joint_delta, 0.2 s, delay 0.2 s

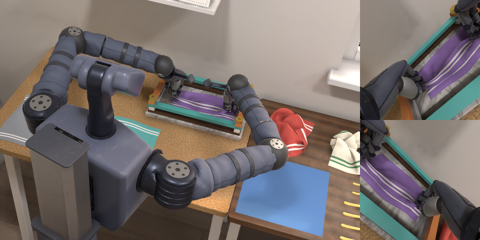R joints 83 32 -84 82 -113 58 -151, 662 -104 838, 0 0 -100, 91 42 0, 0, tips 14 44 122, 22 47 125, 5 49 126, -13 47 122, -28 49 109. L joints 97 28 -105 96 58 -69 82, 615 89 836, 0 0 -100, -100 -8 0, 0, tips 16 -34 124, 20 -47 125, 3 -45 125, -12 -47 122, -28 -49 109. Torso joints 562. Base. Camera -729 -630 2144, 65 33 -69, 52 -85 8

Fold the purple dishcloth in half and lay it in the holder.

R498504499507497499504500t504521490i497485493m500490495l500500500 L498499500505497497506500t502476490i499515493m501506497r500500500l500500500 B500500500
